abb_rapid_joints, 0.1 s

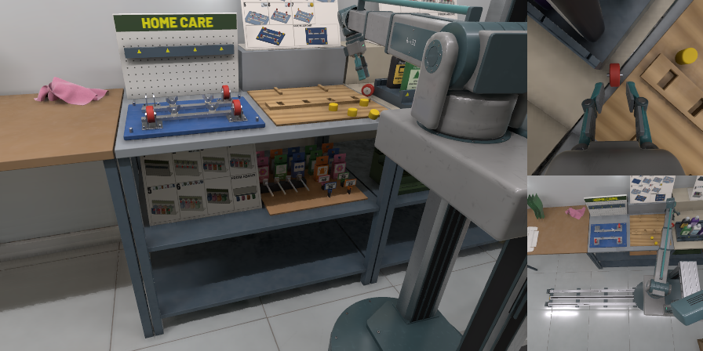R joints 101 90 186 186 -20 -104 123, -169 -751 882, -27 30 -92, 73 69 0, 36. Torso joints 604. Base. Camera 583 512 1202, -23 -84 -49, -97 25 1
MoveAbsJ [100.8,89.8,186.4,186.4,-19.5,-103.6,123.3], vmax, fine, tool0;
g_MoveTo 36.1;
Set_torso [603.7];
Set_base [0.0,0.0,0.0];

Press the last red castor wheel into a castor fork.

MoveAbsJ [100.8,89.6,185.5,185.5,-19.9,-103.2,123.5], vmax, fine, tool0;
Set_base [-0.1,0.0,0.0];
